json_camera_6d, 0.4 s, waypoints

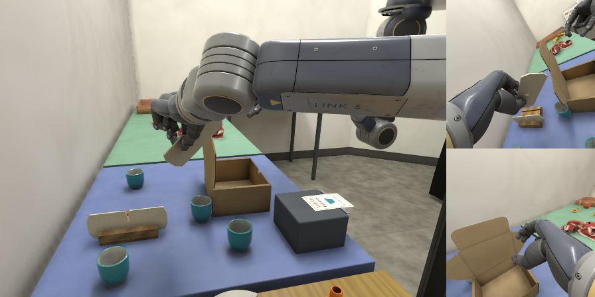R 57 -110 761, -62 76 -21, -73 -46 50, 36, tips 15 21 124, 24 72 126, 6 73 125, -10 40 66, -22 39 60. L -74 -13 500, -19 70 69, 48 68 -56, 0, tips 14 -39 123, 23 -51 125, 2 -51 124, -10 -43 56, -22 -42 51. Base. Camera 374, -1 -95 -32
{"right": {"position": [0.057, -0.110, 0.761], "rotation": [-0.281, -0.463, -0.841, -0.732, -0.463, 0.500], "gripper": 0.036, "thumb": [0.015, 0.021, 0.124], "index": [0.024, 0.072, 0.126], "middle": [0.006, 0.073, 0.125], "ring": [-0.010, 0.040, 0.066], "little": [-0.022, 0.039, 0.060]}, "left": {"position": [-0.074, -0.013, 0.500], "rotation": [0.859, -0.226, 0.460, 0.477, 0.678, -0.558], "gripper": 0.000, "thumb": [0.014, -0.039, 0.123], "index": [0.023, -0.051, 0.125], "middle": [0.002, -0.051, 0.124], "ring": [-0.010, -0.043, 0.056], "little": [-0.022, -0.042, 0.051]}, "base": [0.000, 0.000, 0.000]}

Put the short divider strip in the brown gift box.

{"right": {"position": [0.065, -0.104, 0.690], "rotation": [-0.202, -0.509, -0.837, -0.698, -0.525, 0.487], "gripper": 0.036, "thumb": [0.015, 0.021, 0.124], "index": [0.024, 0.072, 0.126], "middle": [0.006, 0.073, 0.125], "ring": [-0.010, 0.040, 0.065], "little": [-0.021, 0.039, 0.059]}, "left": {"position": [-0.017, -0.038, 0.486], "rotation": [0.797, -0.484, 0.362, 0.603, 0.666, -0.438], "gripper": 0.001, "thumb": [0.018, -0.069, 0.108], "index": [0.019, -0.034, 0.116], "middle": [0.005, -0.040, 0.117], "ring": [-0.011, -0.043, 0.056], "little": [-0.021, -0.041, 0.052]}, "base": [0.000, 0.000, 0.000]}
